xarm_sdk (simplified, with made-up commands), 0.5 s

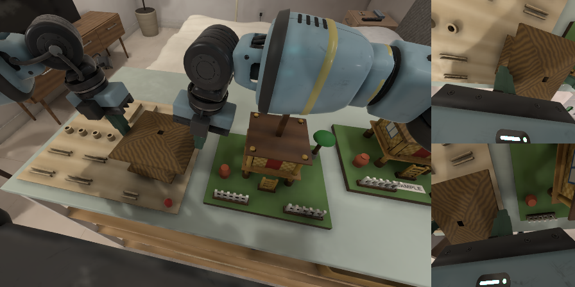R 459 107 122, 0 17 -99, -1 -99 -17, 0. L 459 293 122, 1 -18 -98, 0 -98 18, 0. Base. Head 11 51. Camera 197 16 461, 61 12 -78, 20 -98 0
right.set_servo_cartesian([459.1, 107.0, 122.2, -170.2, -0.1, -0.6])
right.set_gripper_position(0)
left.set_servo_cartesian([459.5, 293.3, 122.3, 169.6, -0.5, -0.2])
left.set_gripper_position(0)
base.move(0.0, 0.0, 0.0)
head.move(11.5, 51.1)

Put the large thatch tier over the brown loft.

right.set_servo_cartesian([473.6, 37.0, 184.0, -168.7, 0.1, -0.3])
right.set_gripper_position(1)
left.set_servo_cartesian([474.1, 210.1, 183.2, 168.6, -0.5, -0.4])
left.set_gripper_position(2)
base.move(0.0, 0.2, 0.0)
